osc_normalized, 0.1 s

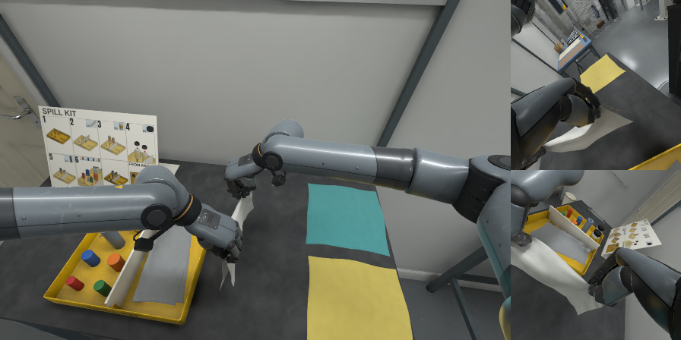R 555 1 175, 1 1 -100, 23 97 1, 0, tips 17 38 122, 24 51 124, 6 47 124, -13 48 121. L 385 50 173, 0 0 -100, 22 97 0, 0, tips 18 -52 121, 25 -67 123, 6 -57 125, -14 -58 121. Base. Head -5 46. Camera 131 -7 704, 69 -6 -72, -8 -100 0

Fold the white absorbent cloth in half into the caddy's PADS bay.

[-0.039, 0.047, -0.021, 0.000, 0.000, 0.000, 1.00, 0.000, 0.000, 0.000, 0.000, 0.000, 0.000, 0.000, 0.000, 0.000, 0.000, 0.000, 0.000, -0.043, 0.049, -0.024, 0.000, 0.000, 0.000, 1.00, 0.000, 0.000, 0.000, 0.000, 0.000, 0.000, 0.000, 0.000, 0.000, 0.000, 0.000, 0.000, 0.000, 0.000, 0.000, 0.000, 0.000]
